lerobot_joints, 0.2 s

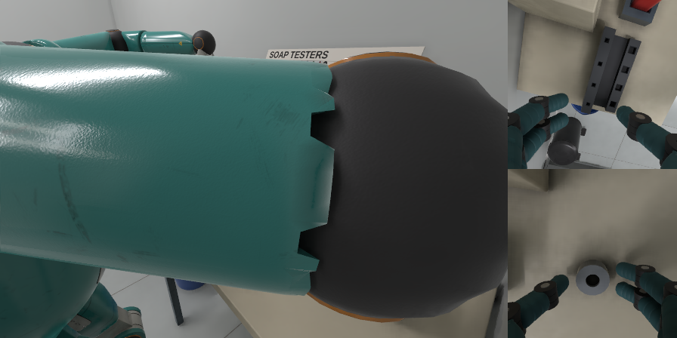R joints 83 61 -93 71 -81 66 -86, 542 -347 28, 0 -1 -100, 38 -93 1, 49, tips 0 -33 145, 12 32 147, -12 32 146. L joints 91 76 -73 101 -79 89 -110, 464 289 221, 0 -1 -100, -91 -42 0, 50, tips 0 34 145, 12 -33 146, -12 -33 147. Torso joints 481. Base. Camera 205 -490 427, 43 78 -44, 87 -48 0
{"right_j1.pos": 83.0, "right_j2.pos": 60.7, "right_j3.pos": -92.6, "right_j4.pos": 71.3, "right_j5.pos": -81.2, "right_j6.pos": 66.2, "right_j7.pos": -86.0, "right_grip.pos": 39, "right_thumb_x.pos": 0.0, "right_thumb_y.pos": -33.5, "right_thumb_z.pos": 145.5, "right_index_x.pos": 11.5, "right_index_y.pos": 32.5, "right_index_z.pos": 146.7, "right_middle_x.pos": -11.5, "right_middle_y.pos": 32.2, "right_middle_z.pos": 146.4, "left_j1.pos": 91.3, "left_j2.pos": 75.9, "left_j3.pos": -72.9, "left_j4.pos": 101.1, "left_j5.pos": -79.3, "left_j6.pos": 89.2, "left_j7.pos": -109.8, "left_grip.pos": 39, "left_thumb_x.pos": 0.0, "left_thumb_y.pos": 34.0, "left_thumb_z.pos": 145.1, "left_index_x.pos": 11.5, "left_index_y.pos": -32.7, "left_index_z.pos": 146.4, "left_middle_x.pos": -11.5, "left_middle_y.pos": -32.8, "left_middle_z.pos": 146.7, "t1.pos": 480.5, "forward.pos": 0.0, "left.pos": 0.0, "turn_left.pos": 0.0}

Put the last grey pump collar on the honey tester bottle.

{"right_j1.pos": 82.3, "right_j2.pos": 60.3, "right_j3.pos": -92.6, "right_j4.pos": 70.9, "right_j5.pos": -81.4, "right_j6.pos": 65.5, "right_j7.pos": -86.1, "right_grip.pos": 39, "right_thumb_x.pos": 0.0, "right_thumb_y.pos": -33.0, "right_thumb_z.pos": 145.5, "right_index_x.pos": 11.5, "right_index_y.pos": 32.0, "right_index_z.pos": 146.7, "right_middle_x.pos": -11.5, "right_middle_y.pos": 32.5, "right_middle_z.pos": 146.4, "left_j1.pos": 91.4, "left_j2.pos": 75.9, "left_j3.pos": -72.8, "left_j4.pos": 101.3, "left_j5.pos": -79.3, "left_j6.pos": 89.2, "left_j7.pos": -109.7, "left_grip.pos": 40, "left_thumb_x.pos": 0.0, "left_thumb_y.pos": 34.9, "left_thumb_z.pos": 145.1, "left_index_x.pos": 11.5, "left_index_y.pos": -32.8, "left_index_z.pos": 146.3, "left_middle_x.pos": -11.5, "left_middle_y.pos": -33.6, "left_middle_z.pos": 146.6, "t1.pos": 480.1, "forward.pos": 0.1, "left.pos": 0.0, "turn_left.pos": 0.0}
